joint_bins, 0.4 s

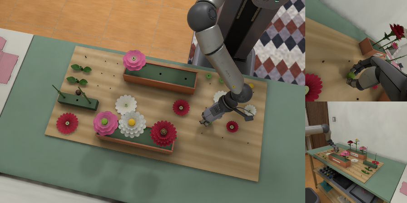R joints 101 20 48 88 -113 -72 129, 574 -116 815, 0 0 -100, 61 -79 0, 16, tips 12 22 105, 21 51 106, 5 51 105, -9 35 51. Torso joints 763. Base. Camera 885 -263 1859, -31 -8 -95, -22 98 -1

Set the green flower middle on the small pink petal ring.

148 156 127 157 130 117 128 5 128 128 128 128 128 128 128 128 128 128 128 128 129 128 128 128
